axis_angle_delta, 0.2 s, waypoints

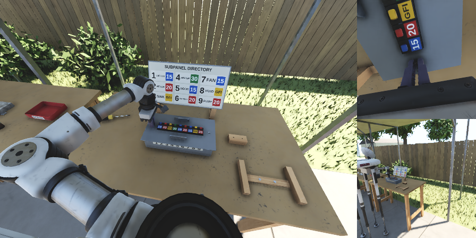R 664 226 89, 0 0 -100, -100 1 0, 8. Base. Head 10 46. Camera 250 14 584, 69 12 -72, 18 -98 0

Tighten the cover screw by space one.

position: 0.0 0.0 0.0; rotation: 0.00 0.00 -1.00 31.0; gripper: 0.0
base: 0.0 0.0 0.0
